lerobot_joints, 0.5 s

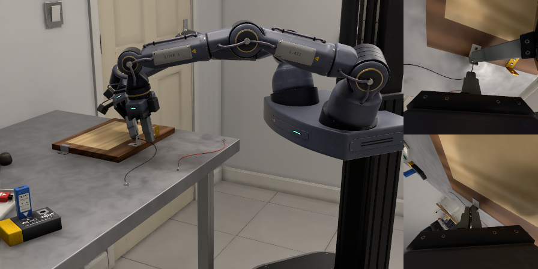R joints 31 79 59 58 -28 59 -141, 642 -79 897, 7 81 -59, -56 -45 -69, 4. L joints -27 84 -20 25 3 90 164, 609 -34 898, -18 5 -98, -62 -78 7, 0. Torso joints 540. Camera 1016 1336 1372, -36 -88 -31, -92 38 -1
{"right_j1.pos": 31.2, "right_j2.pos": 79.0, "right_j3.pos": 59.3, "right_j4.pos": 58.4, "right_j5.pos": -27.8, "right_j6.pos": 59.0, "right_j7.pos": -140.6, "right_grip.pos": 3, "left_j1.pos": -26.5, "left_j2.pos": 84.0, "left_j3.pos": -20.1, "left_j4.pos": 24.9, "left_j5.pos": 2.6, "left_j6.pos": 89.9, "left_j7.pos": 163.5, "left_grip.pos": 0, "t1.pos": 539.8}

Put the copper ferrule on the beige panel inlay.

{"right_j1.pos": 31.2, "right_j2.pos": 79.0, "right_j3.pos": 59.3, "right_j4.pos": 58.4, "right_j5.pos": -27.8, "right_j6.pos": 59.0, "right_j7.pos": -140.6, "right_grip.pos": 0, "left_j1.pos": -26.5, "left_j2.pos": 84.0, "left_j3.pos": -20.1, "left_j4.pos": 24.9, "left_j5.pos": 2.6, "left_j6.pos": 90.0, "left_j7.pos": 163.6, "left_grip.pos": 16, "t1.pos": 539.8}
